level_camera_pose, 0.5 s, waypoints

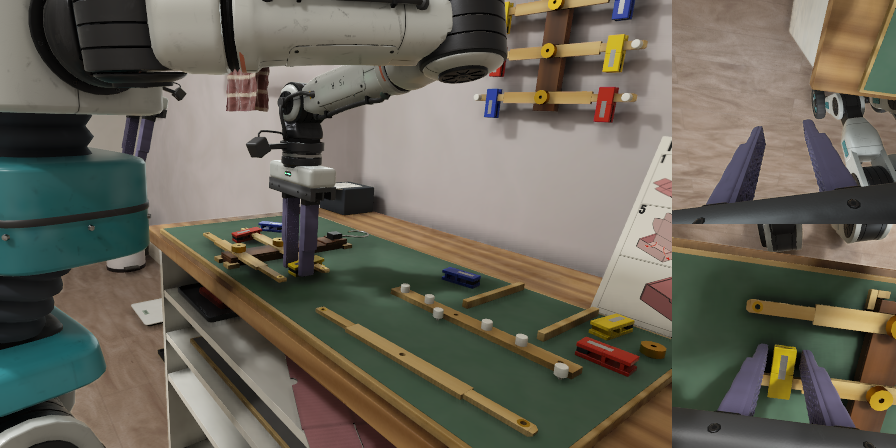R -53 247 737, -1 100 0, -59 -1 81, 38. L -478 139 1108, -15 97 -20, 80 0 -59, 45. Base. Camera 279, 1 23 97, 100 -4 0
R487562434499600500441499581038 L380535527485597480580500441045 B500500500

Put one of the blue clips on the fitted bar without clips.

R483551450500600500458500591038
